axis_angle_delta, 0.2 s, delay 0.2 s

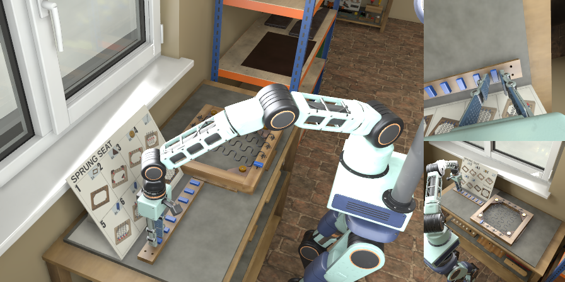R 550 391 55, 0 0 -100, 0 100 0, 29. Base. Camera 115 1137 1070, 28 -75 -60, -92 -38 5

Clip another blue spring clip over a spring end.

position: 0.0 0.0 0.0; rotation: 0.61 -0.77 0.20 0.1; gripper: 0.8
base: 0.0 0.0 0.0
